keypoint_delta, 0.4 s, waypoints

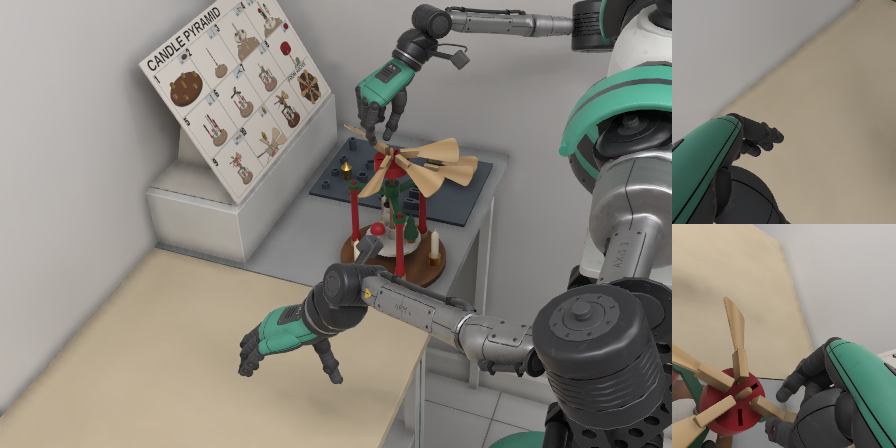R 37 804 1257, -11 99 -2, -81 -10 -58, 7, tips 15 32 124, 15 63 125, 7 44 66, -10 41 60, -22 41 54. L -102 848 754, 1 100 0, 94 -1 -35, 96, tips 15 12 123, 21 -106 124, 4 -106 125, -13 -107 122, -28 -104 102. Base. Camera 1075, -3 62 78, 100 6 0

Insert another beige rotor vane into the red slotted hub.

R508480516509501501496500504t500498500i500501500m500500504r500500505l501499505 L500500500
